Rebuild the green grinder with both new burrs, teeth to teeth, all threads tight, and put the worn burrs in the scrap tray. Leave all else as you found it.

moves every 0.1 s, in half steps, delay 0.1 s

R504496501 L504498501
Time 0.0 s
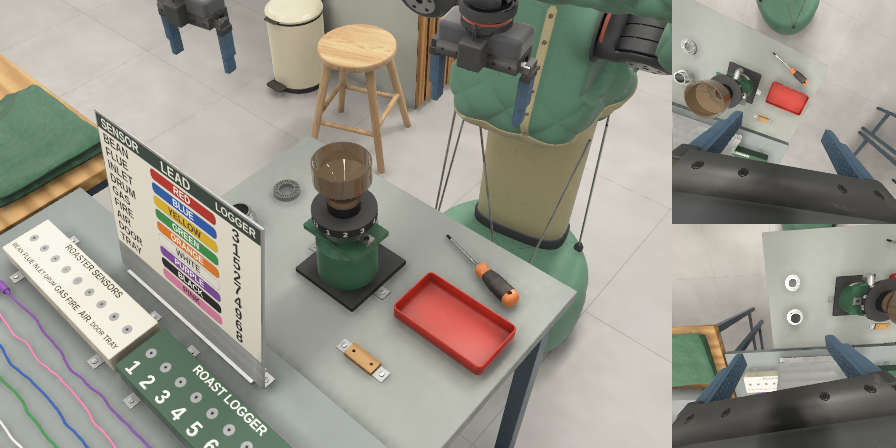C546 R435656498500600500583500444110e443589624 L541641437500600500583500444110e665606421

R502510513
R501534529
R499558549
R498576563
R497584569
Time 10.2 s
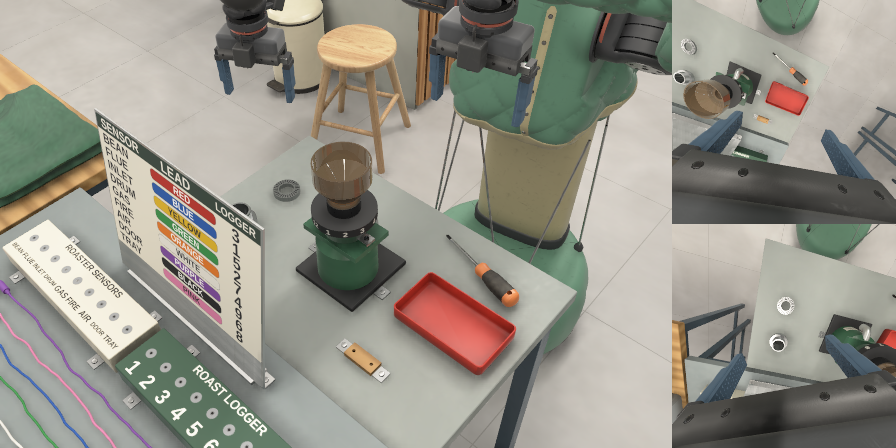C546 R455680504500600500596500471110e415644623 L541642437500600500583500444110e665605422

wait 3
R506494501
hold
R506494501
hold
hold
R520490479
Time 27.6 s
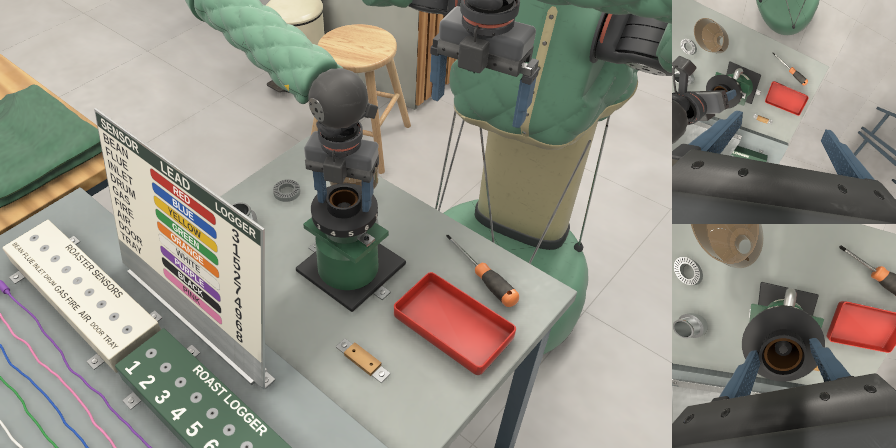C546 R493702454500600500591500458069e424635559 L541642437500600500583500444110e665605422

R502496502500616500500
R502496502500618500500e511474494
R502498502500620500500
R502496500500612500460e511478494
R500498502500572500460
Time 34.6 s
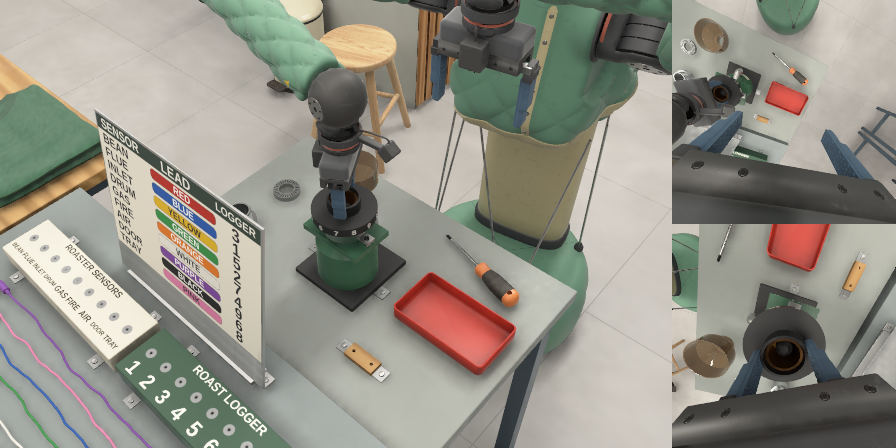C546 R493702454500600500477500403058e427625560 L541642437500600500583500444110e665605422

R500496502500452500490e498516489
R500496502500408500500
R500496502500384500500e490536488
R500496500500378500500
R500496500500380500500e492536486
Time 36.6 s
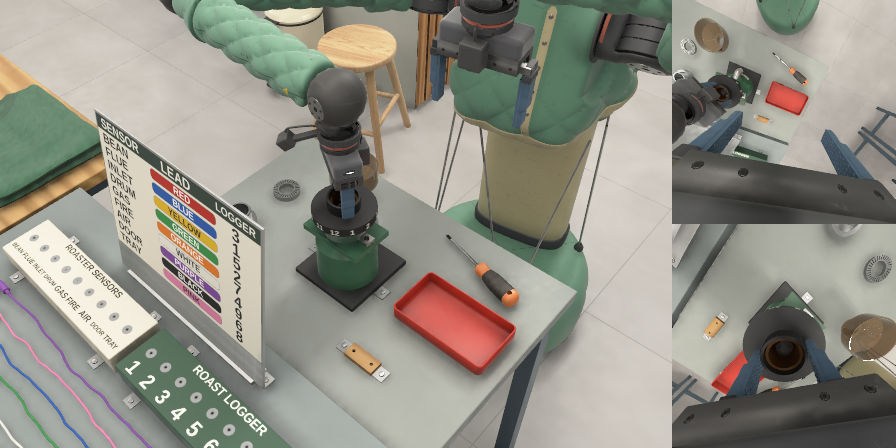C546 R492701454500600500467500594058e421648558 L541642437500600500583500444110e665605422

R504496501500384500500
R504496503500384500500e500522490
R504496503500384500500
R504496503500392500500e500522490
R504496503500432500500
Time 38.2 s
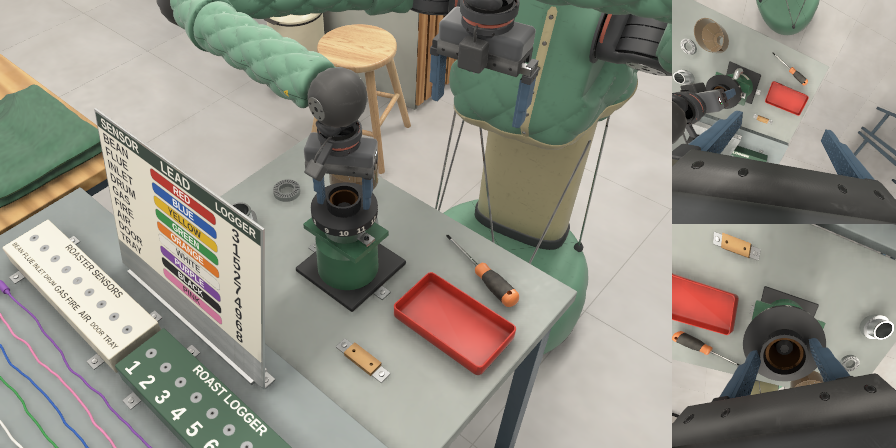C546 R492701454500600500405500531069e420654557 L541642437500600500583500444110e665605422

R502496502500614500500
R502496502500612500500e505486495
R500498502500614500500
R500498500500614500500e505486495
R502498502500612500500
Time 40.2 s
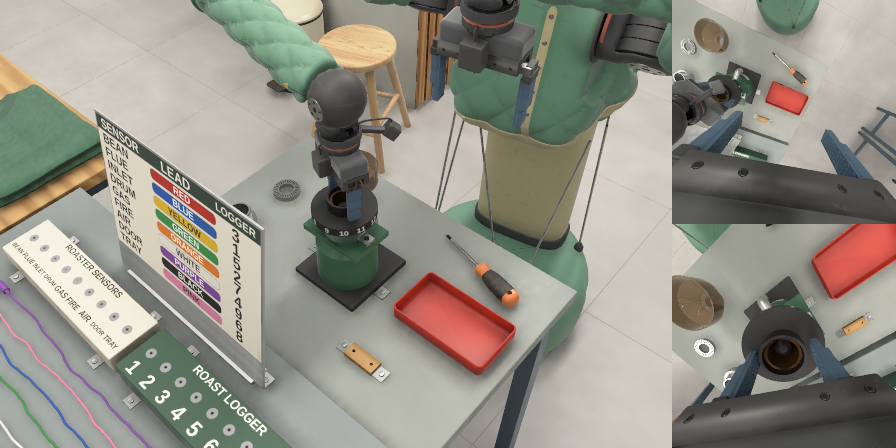C546 R492701454500600500530500405069e425630560 L541642437500600500583500444110e665605422

R500496502500592500460
R500498502500546502460
R502498502500514502460
R502498502498502500460
R502498500498500500490
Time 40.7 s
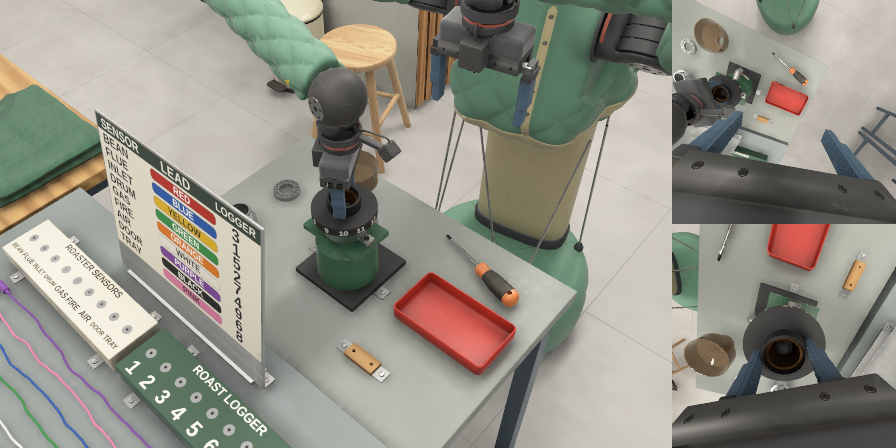C546 R493701454500600501477500403058e428625560 L541642437500600500583500444110e665605422

R500498500500500500490
R502498500500474500490
R502498500498428500500e494526491
R500498500498394500500
R500498500498380500500e487538492
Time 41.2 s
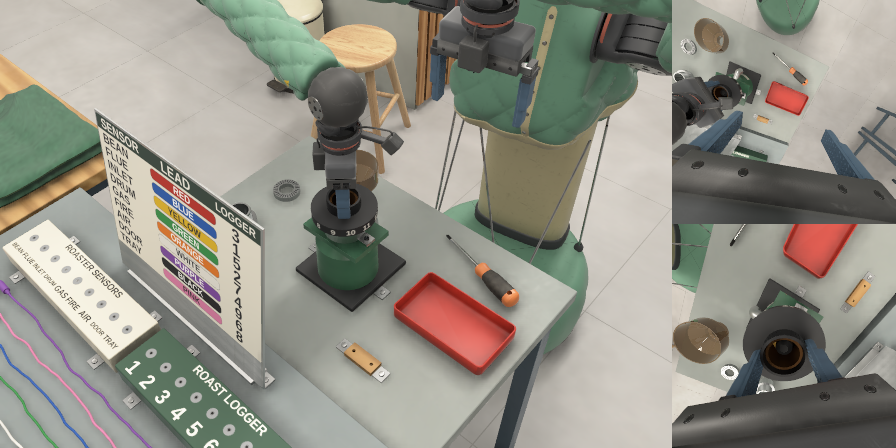C546 R493701454500600500509500400058e427626560 L541642437500600500583500444110e665605422

R500498500498380500500
R502498500500382500500e490536488
R502498500500386500500
R502498500500386500500e492534490
R502498500500384500500
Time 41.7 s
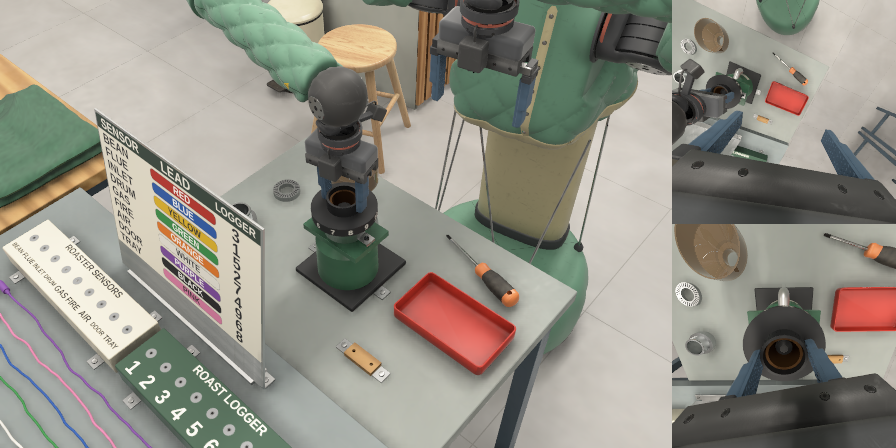C546 R492701454500600500590500457058e424634559 L541642437500600500583500444110e665605422

R502498500500384498500e494532489
R502498498500384498500
R502498498500384500500e494534489
R502496498500386498500e496530489
R502496498500384498500
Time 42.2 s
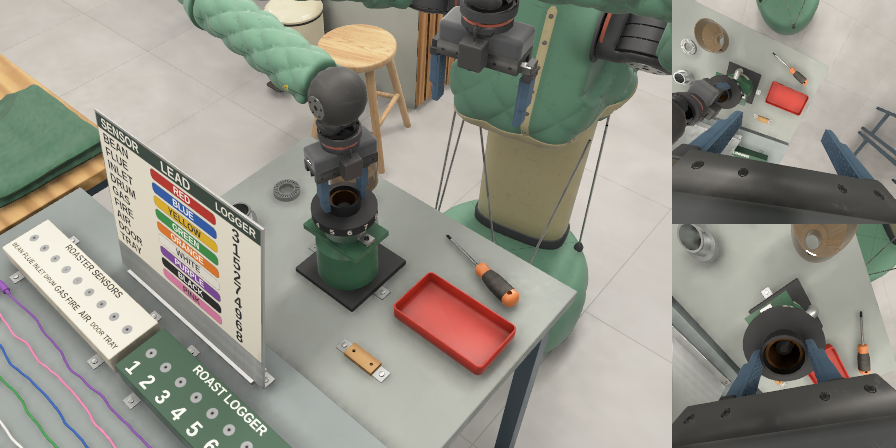C546 R492701454499600500584500554058e422641559 L541642437500600500583500444110e665605422

R504494501500384498500e496530489
R504494501500384498500
R504492501500384498500e498528487
R504492501500382498500e500522488
R504490501500384500500e500522488
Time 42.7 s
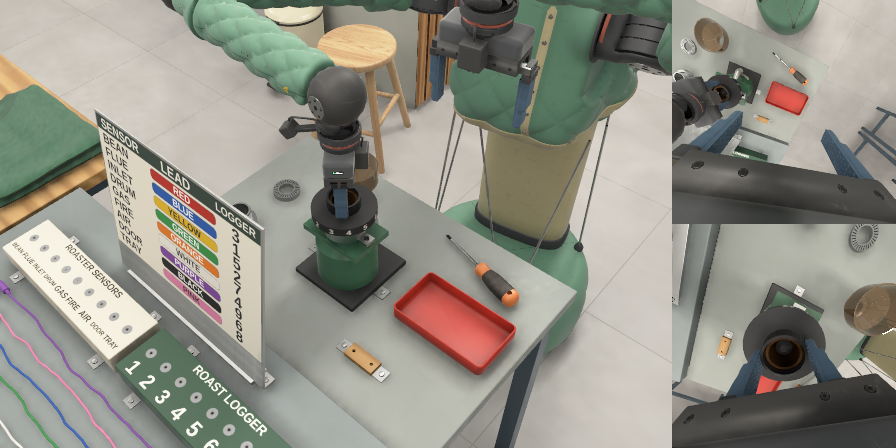C546 R492701454500600500497500600058e421647558 L541642437500600500583500444110e665605422

R504488501500386500500e501524486
R504488501500384500500e501524486
R504488501500384500500e501524486
R504488501500384500500e501524486
R504490503500386500500e500524488
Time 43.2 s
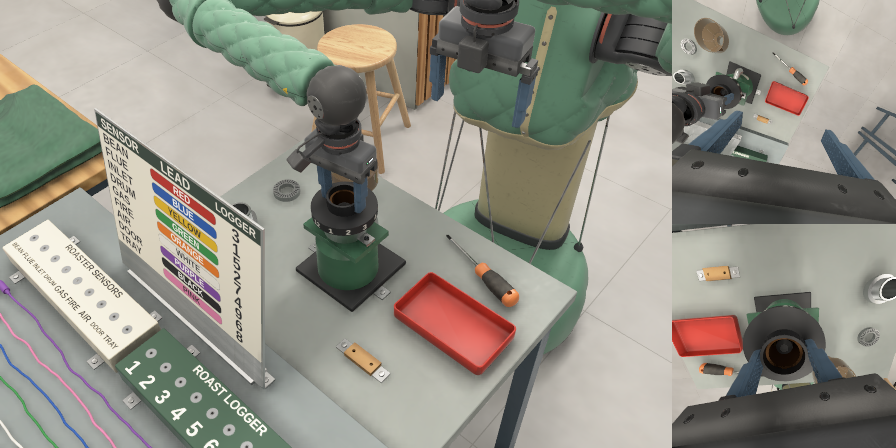C546 R492700454500600500413500549058e420651557 L541641437500600500583500444110e665605422

R502498502500410500500e500524490
R500498502500454500500
hold
hold
hold
R502476502
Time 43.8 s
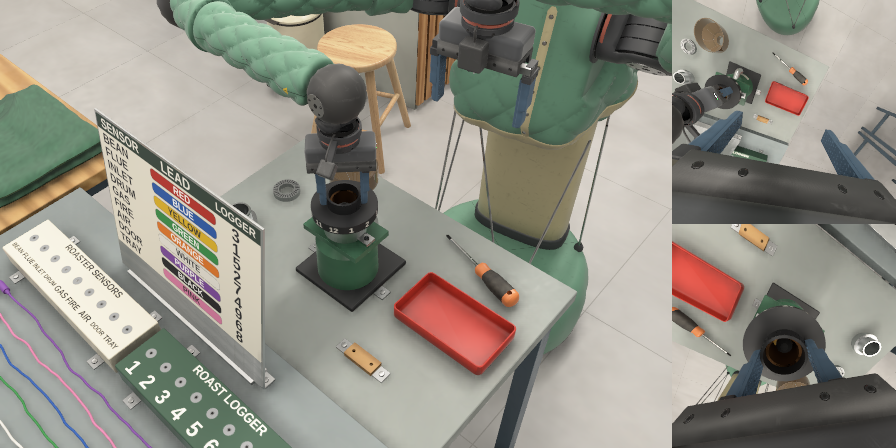C546 R492700454500600500400500500058e420654557 L541642437500600500583500444110e665605422

R500452502500502500500
R492428500500516500500e507470497
R479420502500532500500e505466505
R452440505500544500500e498476520
R426474506500550500500e489494535
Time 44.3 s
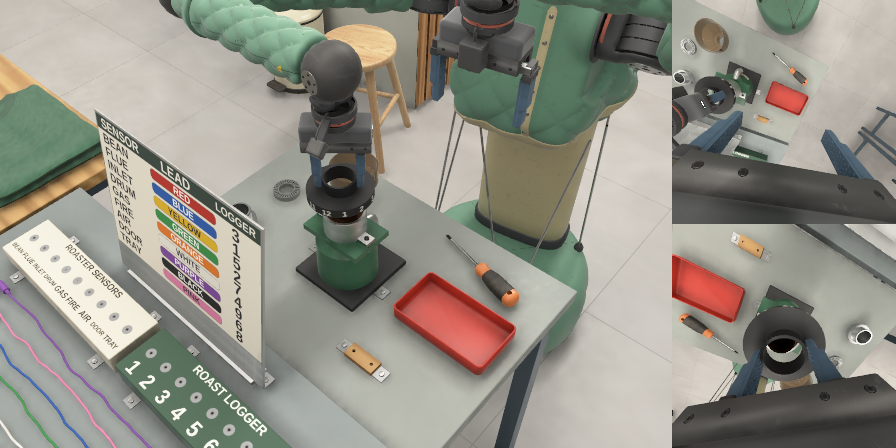C546 R490688454500600500401500512058e421648558 L541642437500600500583500444110e665605422

R407508507500556500500
R401530508500560502500
R407548509500560502500
R413556506500560500500e486528532
R424568506500560500500
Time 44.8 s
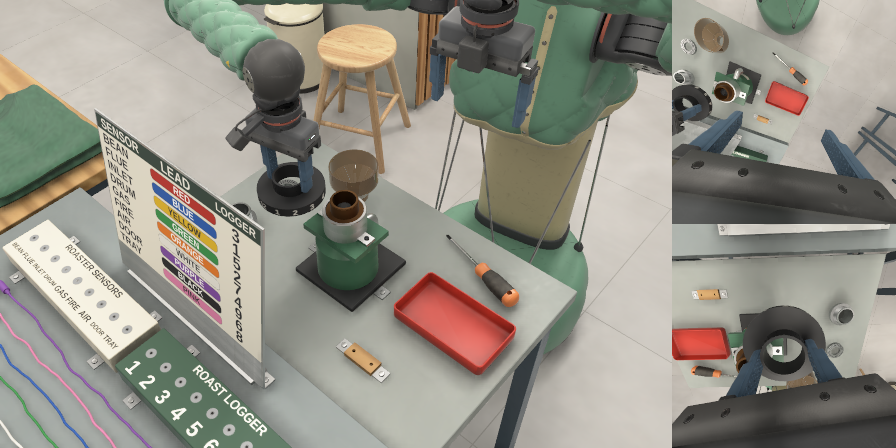C546 R468691456500600500419500558058e416650570 L541642437500600500583500444110e665605422

R434576506500560502500
R448586504500560502500
R459592502500560500500e493542507
R471596503500560500500e496538499
R481598503500558500500e497540493
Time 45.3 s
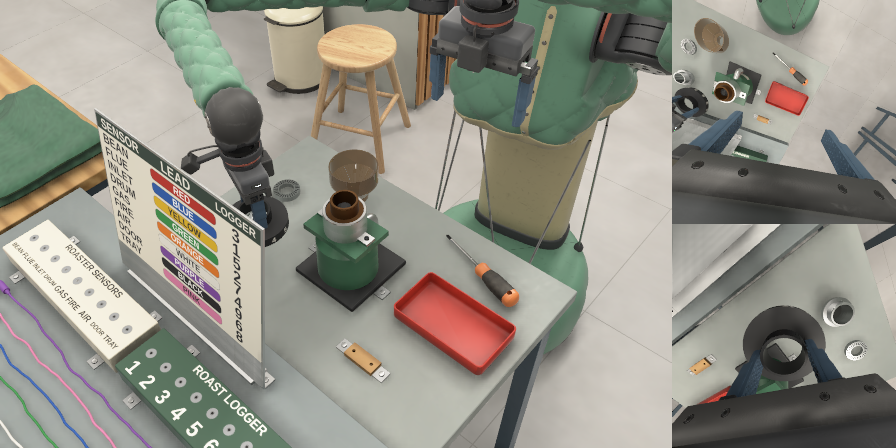C546 R451712457500600500461500592058e413659577 L541642437500600500583500444110e665605422

R489594502500552502500e498544489
R496584501500544502500e498542489
R502566502500526500500e501534486
R502544500e503520484
R504528501e500518488
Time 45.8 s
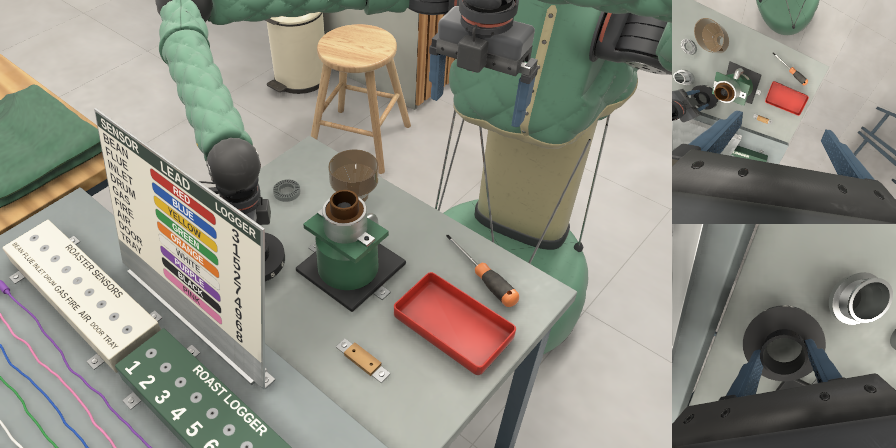C546 R448736457500600500502500600058e412668578 L541641437500600500583500444110e665605422

R502514500500500500520 Le487506492
R502504500
R502504502
hold
hold
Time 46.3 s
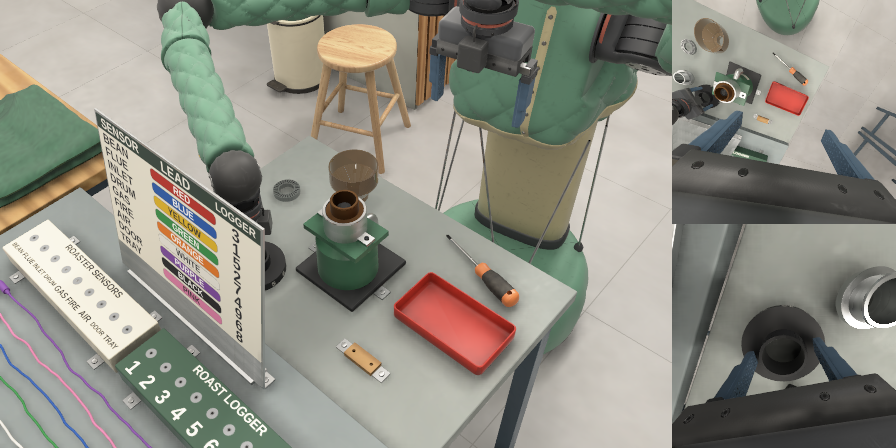C546 R448741457500600500502500600078e412671578 L541642437500600500583500444110e665606421

hold
R502476500 L480516508500494500500
R504450503e501484496 L456536516500486500460
R503424517e501466506 L434556524500482500500
R502408535 L425566529500478500500
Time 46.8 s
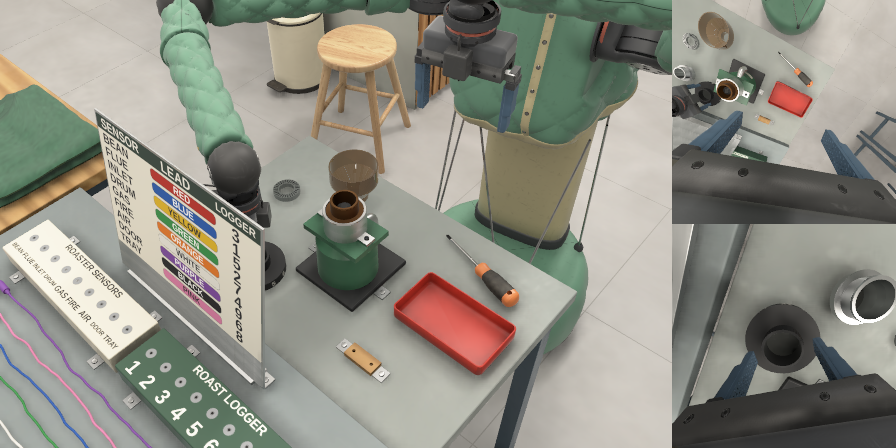C546 R448735457500600500502500600078e412669578 L535646439500600500586500450110e660605421

R502404555 L419572531500476502500e408510493
R504404566 L417566531500476502500e407502497
R502410574 L419570531500476502500e403508498
R502414574 L419570529500476502500e401514498
R505416570 L422568526500476502500e402518500
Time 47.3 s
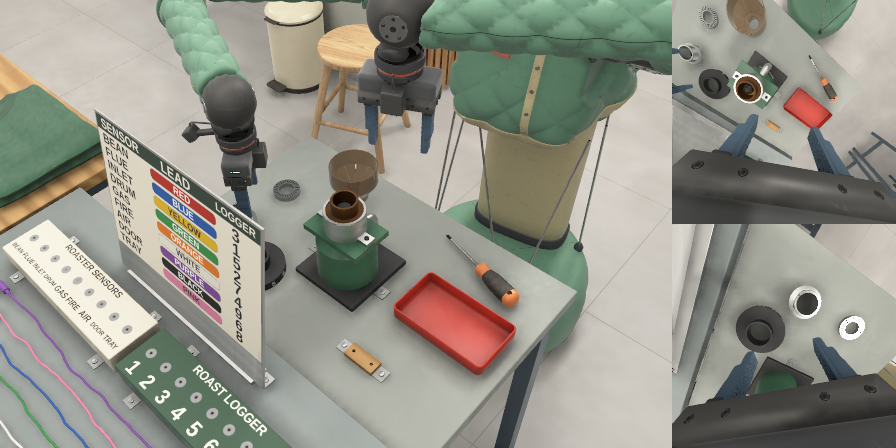C546 R448712473500600500502500600078e411660592 L513665447500600500595500469070e639605421

R505416570 L421572528500476502500e398520501
R505430560 L428576525500476502500e404526502
R504446545 L437580523500476500500e410530501
R504470523 L459574515500482500500e433534498
R503488507 L482560507500490502500e458530494
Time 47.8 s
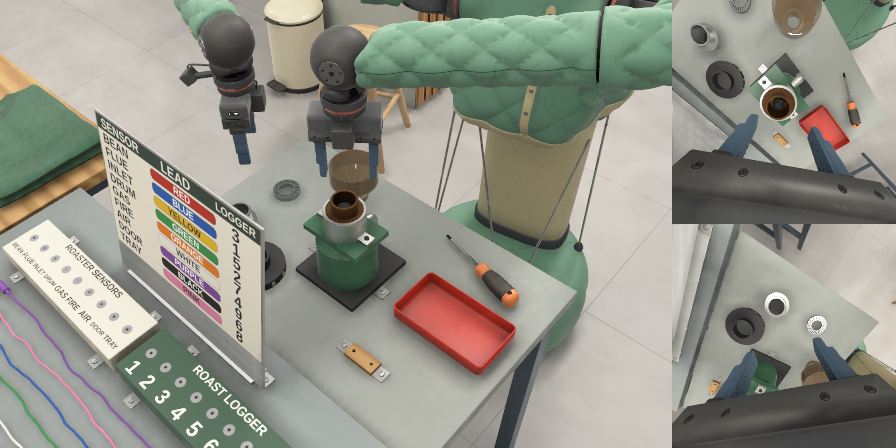C546 R449695488500600500502500600078e411655606 L494686454501600500600499490070e616608422

L498534502500496502500
hold
L504496503
R502496502
hold
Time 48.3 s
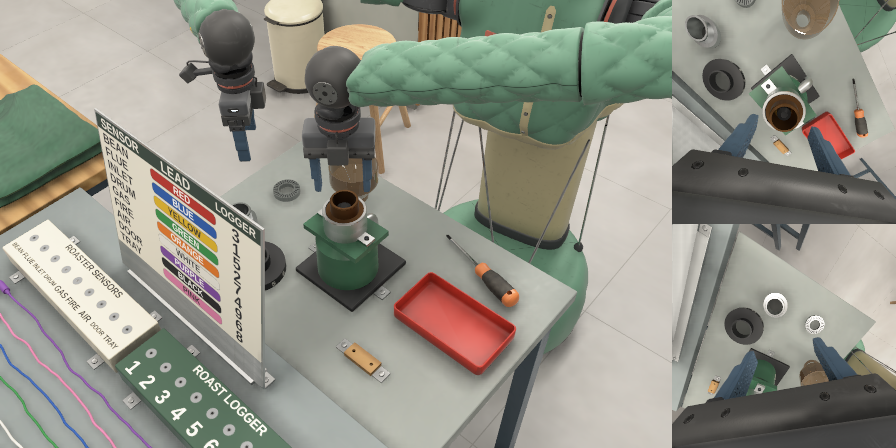C546 R449694488500600500502500600078e412654607 L492692454500600500600500493070e612611422

hold
L504496499
R504496499 L506494499
R504496499
hold
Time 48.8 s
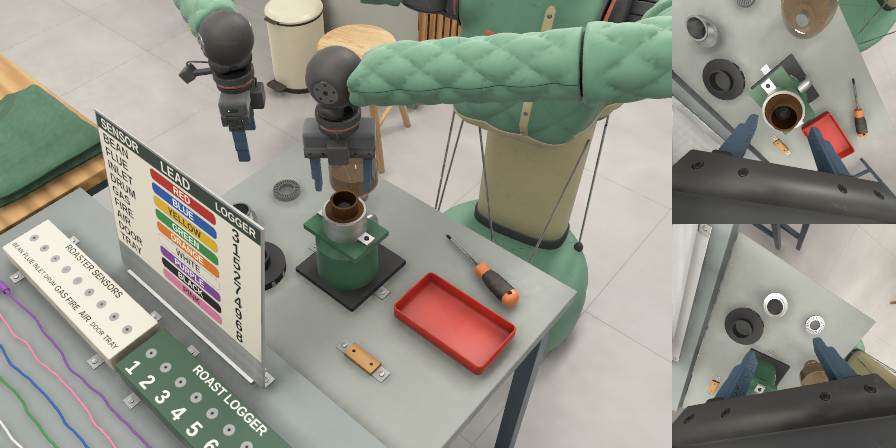C546 R449694488500600500502500600078e412654607 L493692454500600500600500493070e613611422

hold
L502514500
L504532501
L504542501
L502538500
L502532500e483520495
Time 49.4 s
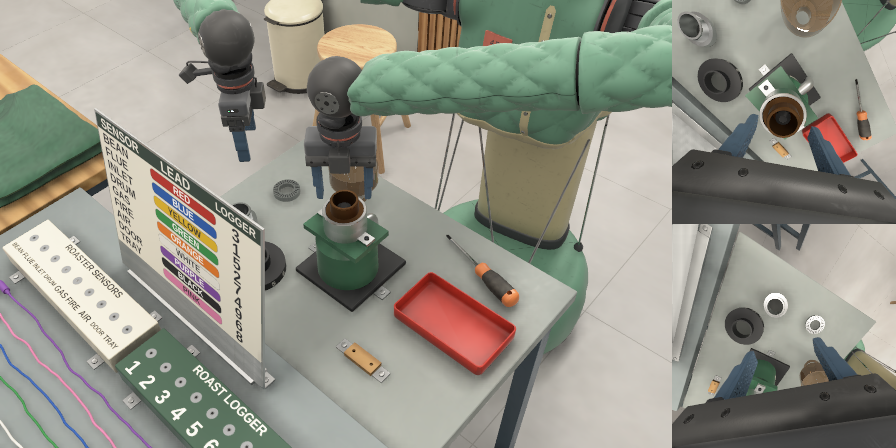C546 R449694488500600500502500600078e412654607 L493698454500600500600500493070e612614420

L504524501
L504512503
hold
hold
L502498500500500500460
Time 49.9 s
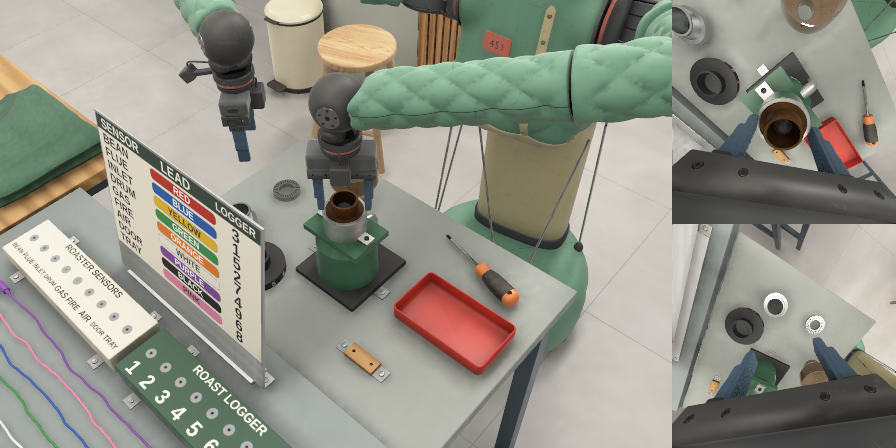C546 R449694488500600500502500600078e412654607 L493703454500600500600500493070e610615420

L502498500500500500460
L504496501500500500460
L504496501500500502460
L504496501500500502490
L502496500500500500490
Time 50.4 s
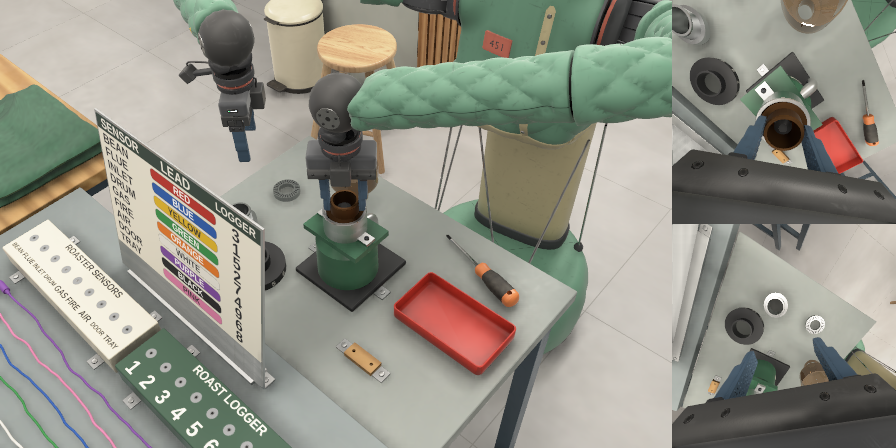C546 R449694488500600500502500600078e412654607 L493704454500600500600500493049e611616420

L502496500500500500490
hold
hold
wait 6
L504474503
L504452501
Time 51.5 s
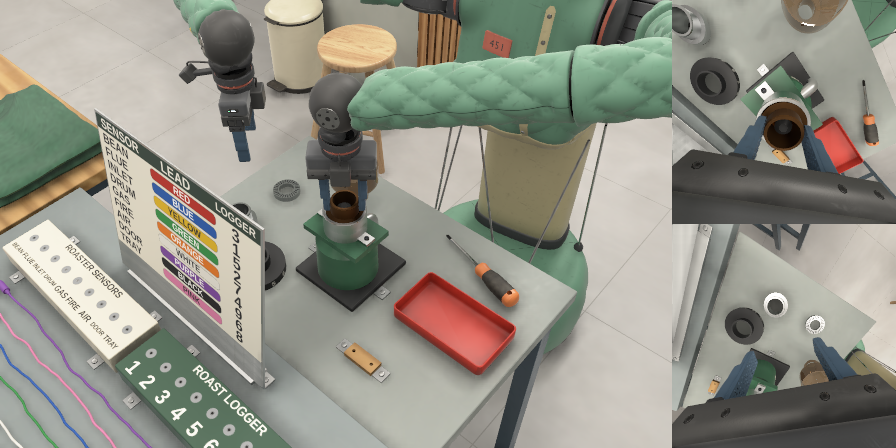C546 R449694488500600500502500600078e412654607 L493704454500600500600500493049e611616420

L507434497500498500500
L516434493e511482506
L537454476500496500500e533488498
L560482461500494500500e554504486
L579512448500492500500e568522474
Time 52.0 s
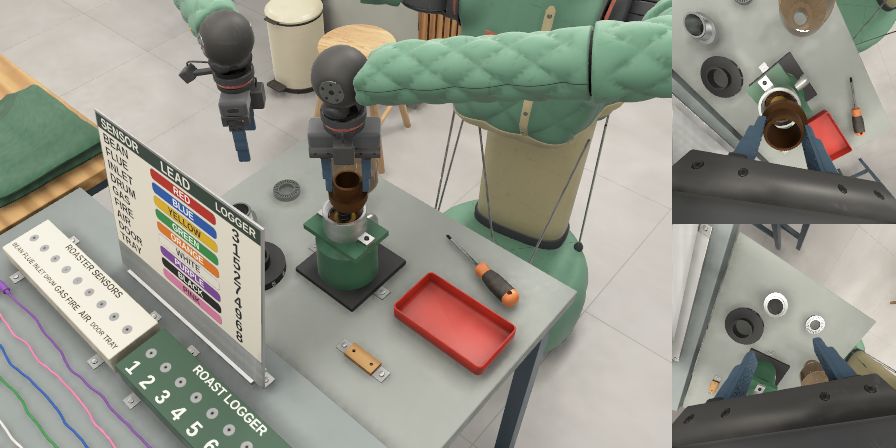C546 R449694488501600500502500600078e412654607 L496691452500600500600500495049e617610421

L586524443500492500500e572526473
L584534445500492500500e572528475
L583538447500492500500e571530479
L579546450500492500500e565536480
L572554453500492500500e555540480
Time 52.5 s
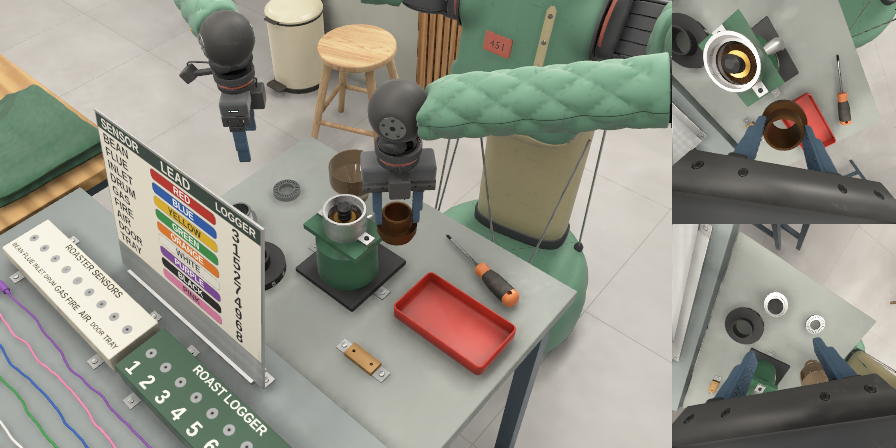C546 R449694487500600500502500600078e412654607 L516698438500600500600500502049e638615415

L561570459500492500500e541546479
L546580470500492500500e522546480
L528574483e501542482
L513556494500496500500e488532486
L504528501
